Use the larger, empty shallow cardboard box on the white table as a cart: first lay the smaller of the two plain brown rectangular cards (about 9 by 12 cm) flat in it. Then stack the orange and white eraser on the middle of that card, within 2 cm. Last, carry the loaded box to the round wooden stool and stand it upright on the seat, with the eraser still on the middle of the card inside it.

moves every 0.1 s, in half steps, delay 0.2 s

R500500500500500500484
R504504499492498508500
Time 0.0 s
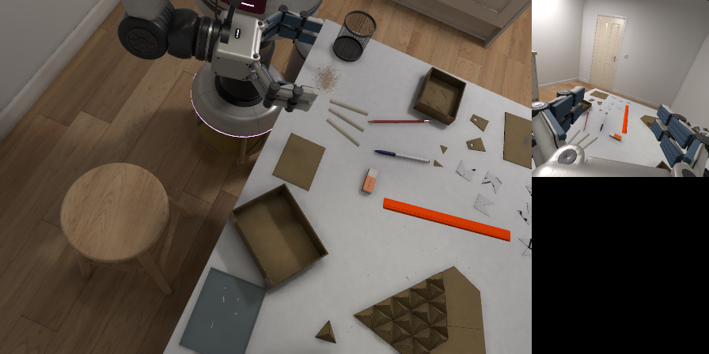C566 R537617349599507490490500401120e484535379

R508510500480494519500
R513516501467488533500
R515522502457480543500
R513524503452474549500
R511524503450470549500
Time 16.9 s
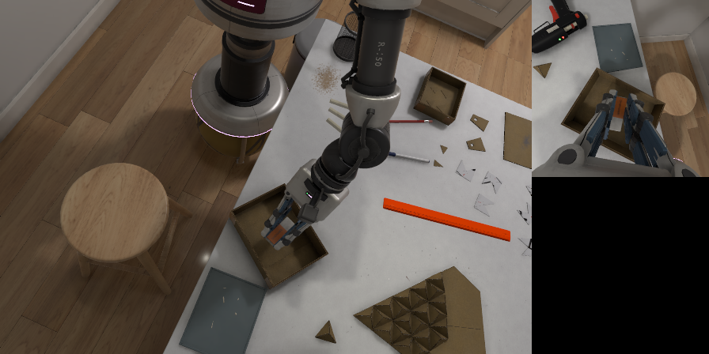C566 R532677297466588466429500570021e541555368

R500538500
R500530500
R500518500500500498515
R500508500
R500502500500500500500
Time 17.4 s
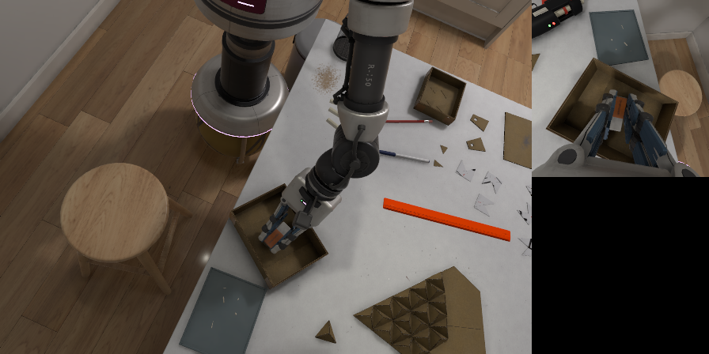C566 R533685297466588466429500570021e541562366

hold
hold
hold
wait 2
R500480500
R500456500
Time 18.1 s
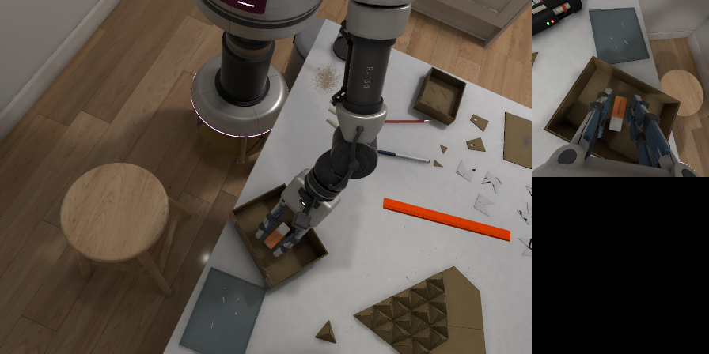C566 R533685297466588466429500570036e541563366

R497432505500502500500
R492428516500506500500
R479448542500516500500
R468478570500526502500
R462502579500530502500
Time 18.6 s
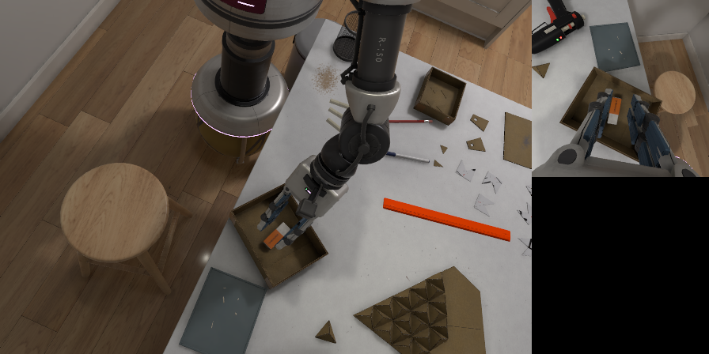C566 R531671301465588467432501573036e540549369

R466508572499528502500
R475516549499520502500
R486522528500512502500
R495518512
hold
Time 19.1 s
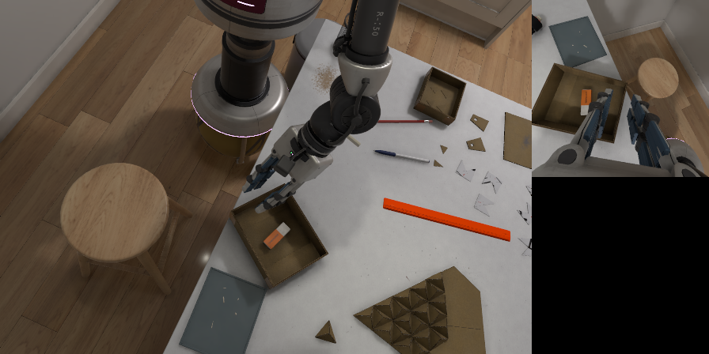C566 R523674316458587474448500586036e540545370

R500500500
hold
hold
R500514500
R500528500
R500540500
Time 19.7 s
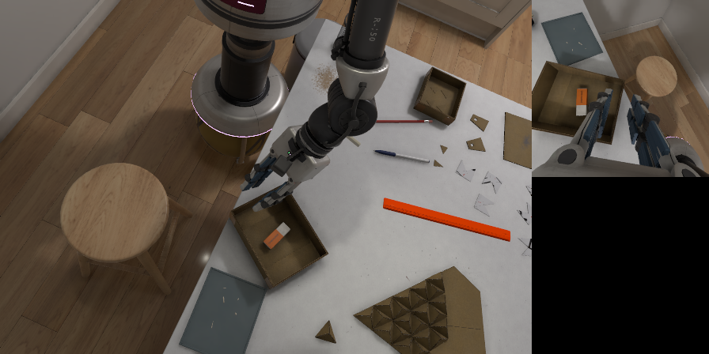C566 R523674316458587474448500586036e540547370

R500540500
R500534502
R500524500
R500514500
hold
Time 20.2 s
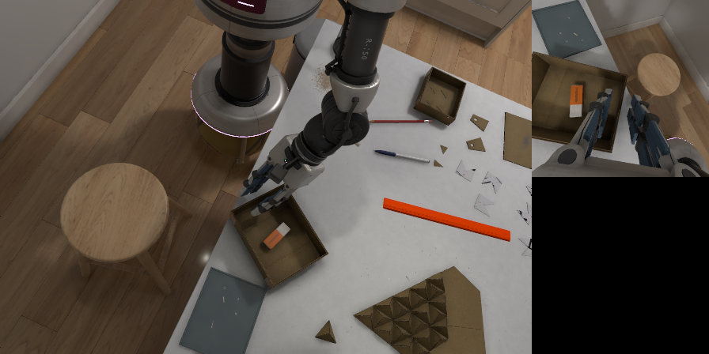C566 R523684317457587475448500586036e541555368

hold
R500500500500502500464
hold
R500500500500500500500
hold
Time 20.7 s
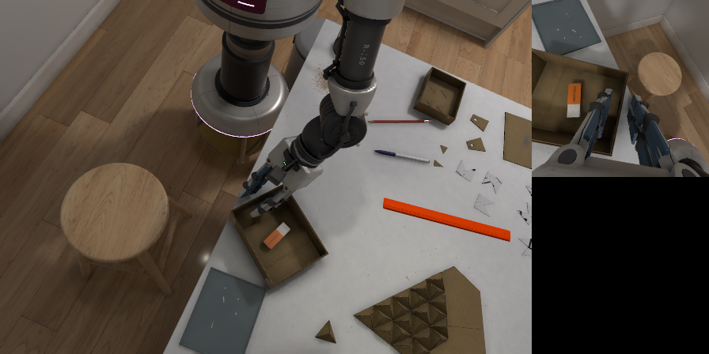C566 R523685316457587475449500586029e541555368

hold
hold
hold
hold
hold
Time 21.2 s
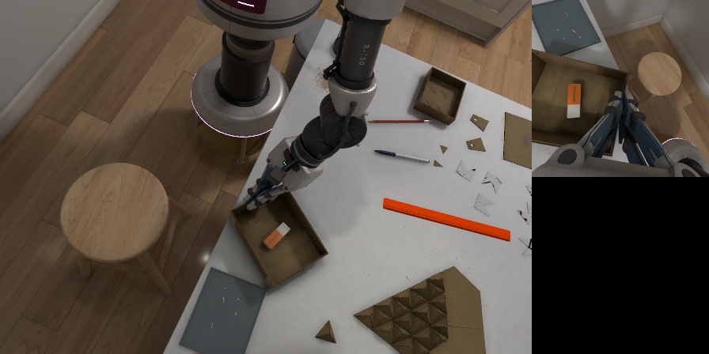C566 R523685317457587475449500586003e541555368

hold
R500496500
R500478500
R498456500
R489436505
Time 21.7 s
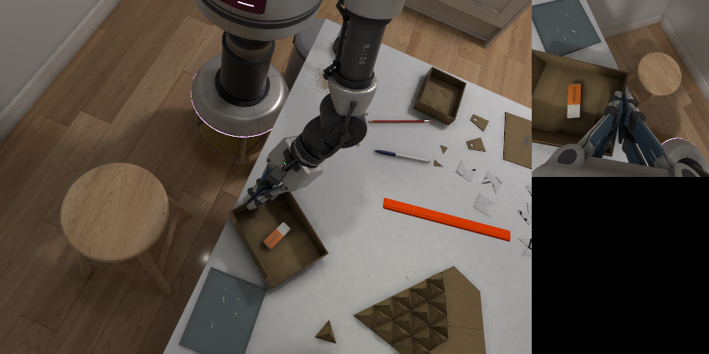C566 R523683317457587475449500586002e541554368

R474430511
R445448520500502500500
R417472531500504500500
R400494537500504500500
R396502536500504500500
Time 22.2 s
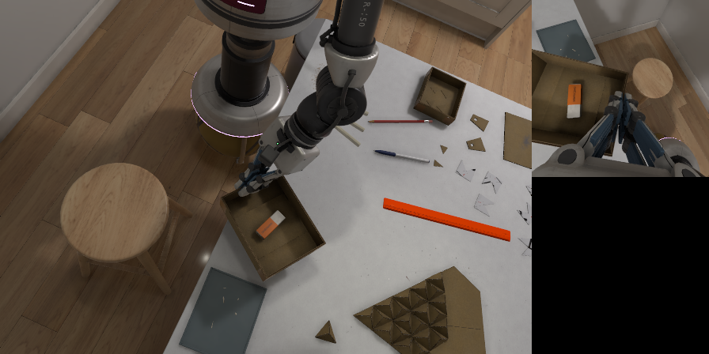C566 R510670321457587475450500587002e533540371

R393508534500506502500
R390510531
R393516533500504502500
R395524534500504502500
R401532534
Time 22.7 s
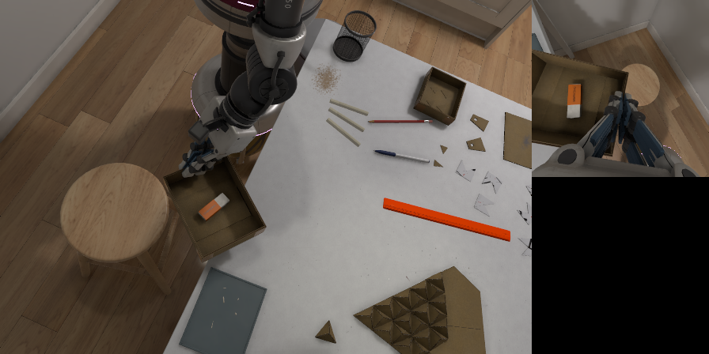C566 R485672329456587477453500588002e514539370

R403540534500504502500
R406546535500504500500
R410554535
R415562533500502500500
R418570535500504500500
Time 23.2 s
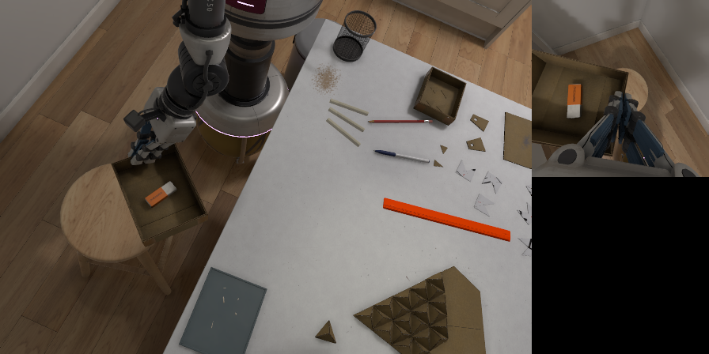C566 R458685338455587478455499589002e494547370

R426574533
R432580533498502500500
R437586530498502500500
R439590529
R440590525
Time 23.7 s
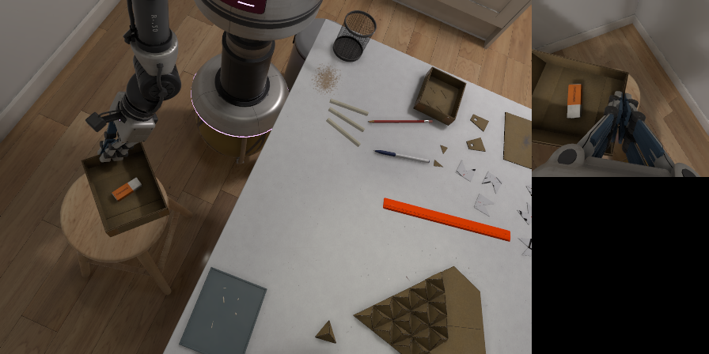C566 R439705346455587479458500591002e477566373

R444586522500502500500
R449580519
R456566515
R468550512498500500500
R477534508
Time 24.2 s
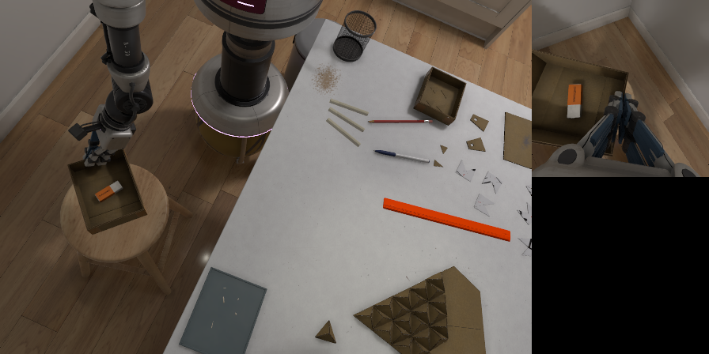C566 R427724351455587480459499591002e467588380

R488516503
hold
hold
hold
hold
R500504500
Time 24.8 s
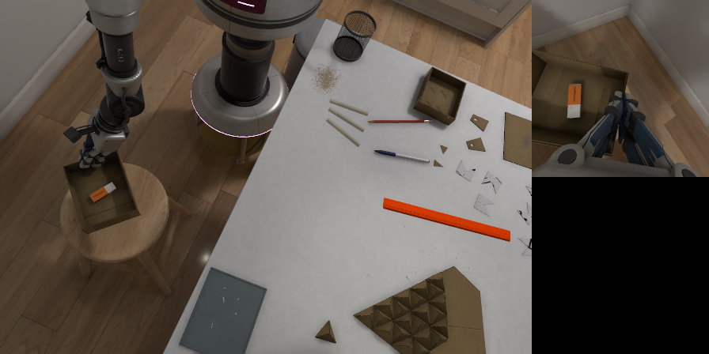C566 R424729352455587480459500591002e466593382

R500516500e500516500
R500532500e500532500
R502546500e500546500
R500554498e500554502
R500554500e500554502
R500548500e499548502
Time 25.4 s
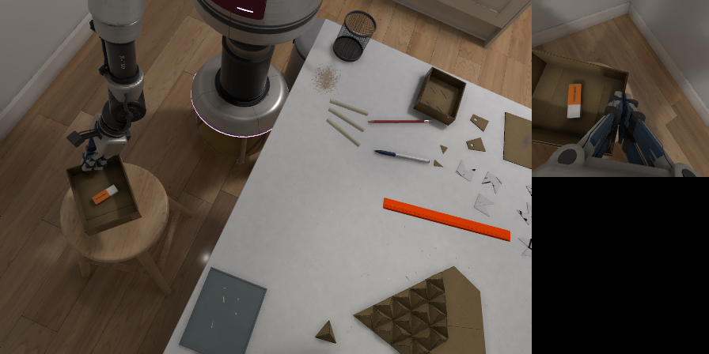C566 R424738352455587480459500591002e466603382

R500540500e498540500
R500542500e498542500
R500546500e498546500
R500542500e498542500
R500530500e498528499
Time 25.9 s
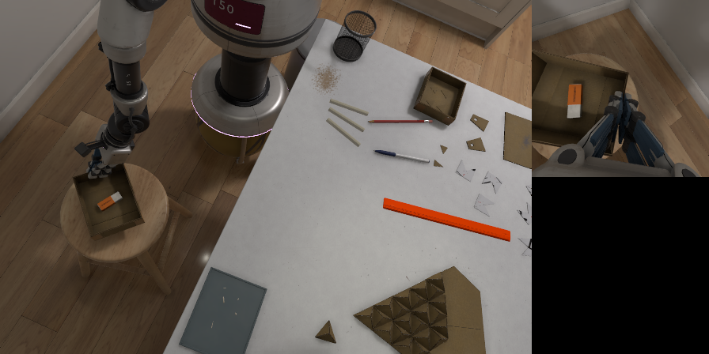C566 R424749352455587480459500591002e466615382

hold
hold
hold
hold
hold
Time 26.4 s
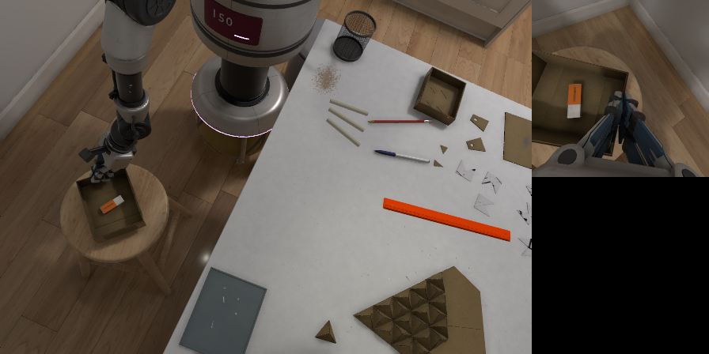C566 R424753352455587480459500591002e466618382

hold
R500518500
R500536500
R502538500
R501526498498500499520
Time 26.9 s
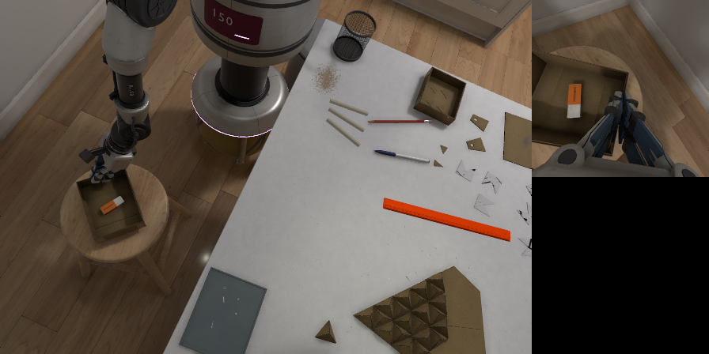C566 R424757352455587480459500591002e466622383

R500512498
R498506500500500500500
hold
hold
hold
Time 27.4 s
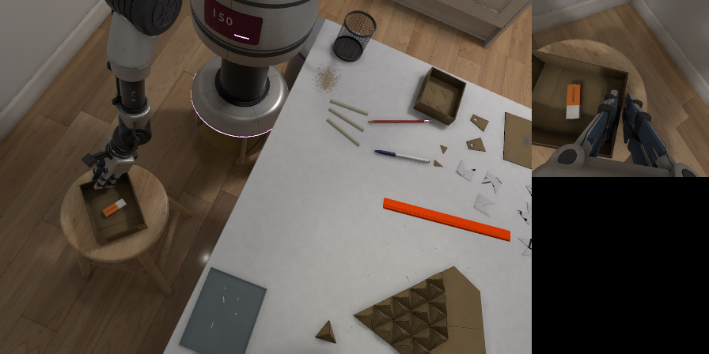C566 R424761352455587480459500591025e467626384

hold
hold
R500480500
R500456500
R502430500
R509420504500500500540
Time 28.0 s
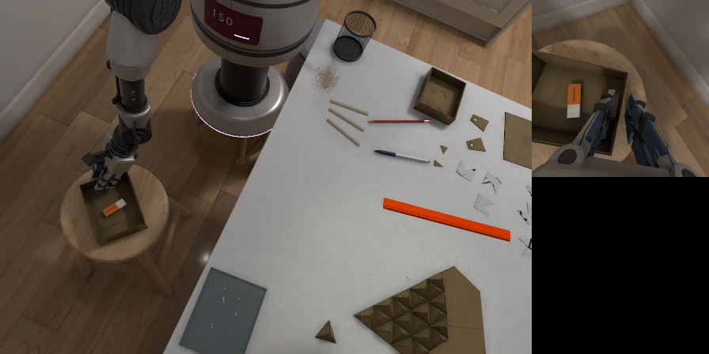C566 R424757352455587479459500591026e466622383

R521414509500500500540
R532416515502500500540
R537422516502500500539
R537430516
R530444513
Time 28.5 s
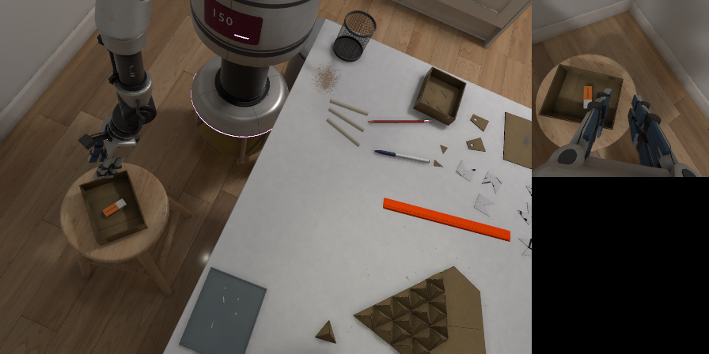C566 R430736354455587479459500591047e466599379

R521462509500502500500
R509482504
hold
hold
hold
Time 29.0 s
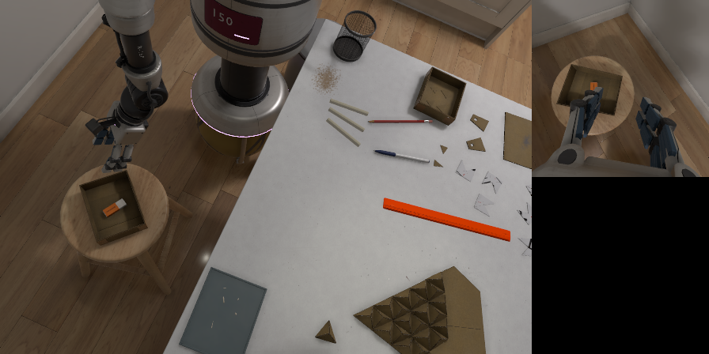C566 R434727356455587480459500591070e469590378

hold
hold
hold
hold
hold
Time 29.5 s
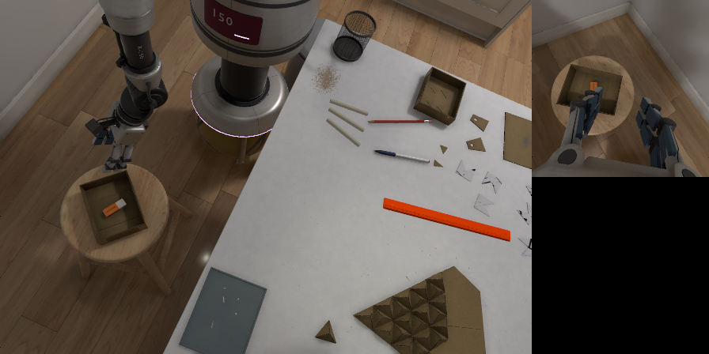C566 R434727356455587480459500591070e469590378

hold
hold
hold
hold
hold
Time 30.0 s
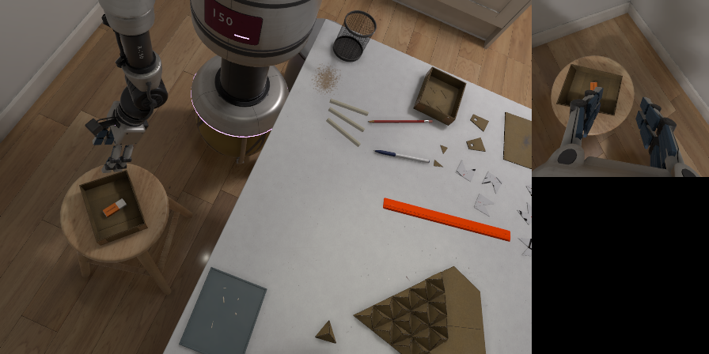C566 R434727356455587480459500591070e469590378

done
